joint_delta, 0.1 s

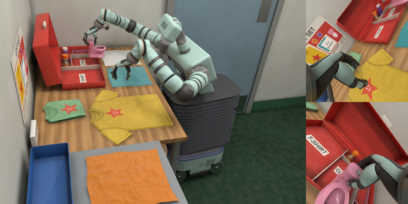R joints 109 81 -49 91 110 -107 74, 671 -308 932, 0 -1 -100, 100 -8 0, 30, tips 12 16 105, 17 58 105, 3 59 105. L joints 109 75 -39 100 123 -109 62, 614 209 955, 0 -1 -100, -90 43 0, 45, tips 13 -11 105, 18 -68 105, 4 -69 105. Torso joints 31. Base. Camera 984 1469 1671, -34 -77 -55, -93 36 7

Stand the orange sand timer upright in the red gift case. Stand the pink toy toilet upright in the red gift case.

R505502500504504494506485t501518496i499489497m500494498 L501505502504504500502501t500501499i500500500m500500500 B501499501
